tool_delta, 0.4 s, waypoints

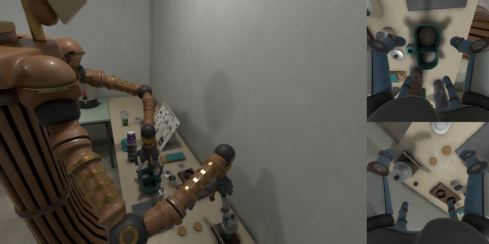R 204 707 516, 0 100 0, -41 0 91, 195, tips 0 -110 179, 109 0 179, 0 109 179, -109 0 179. L -145 809 785, -1 100 1, -41 0 -91, 149, tips 0 85 179, 84 0 179, 0 -84 179, -84 0 179. Base. Camera 948, 5 50 87, 100 -10 0

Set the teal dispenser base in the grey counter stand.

R500500500t500500500i500500500m500500500r500500500 L502500600500502499501t500500500i500500500m500500500r501499501 B500500500
